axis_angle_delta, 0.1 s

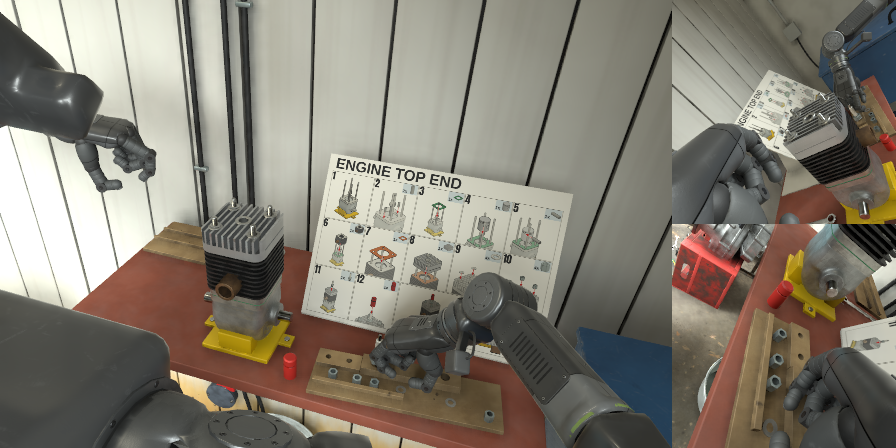R 444 -296 25, 0 0 -100, 22 98 0, 10, tips 17 29 106, 18 65 108, 7 44 74, -10 40 66, -21 39 60. L 469 162 262, 11 -36 -93, -29 88 -38, 17, tips 17 -24 106, 17 -69 108, 6 -43 74, -10 -41 66, -22 -39 60. Base. Camera -108 -326 633, 82 23 -52, 30 -95 5

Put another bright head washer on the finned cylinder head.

right position: 0.0 0.0 -1.1; rotation: 0.02 -1.00 0.05 0.2; gripper: 1.0; thumb: 0.0 -0.1 0.0; index: 0.0 0.0 0.0; middle: 0.0 0.0 0.0; ring: 0.0 -0.1 0.0; little: 0.0 0.0 0.0
left position: 0.0 0.0 0.0; gripper: 1.8; thumb: 0.0 0.0 0.0; index: 0.0 0.0 0.0; middle: 0.0 0.0 0.0; ring: 0.0 0.0 0.0; little: 0.0 0.0 0.0
base: 0.0 0.0 0.0
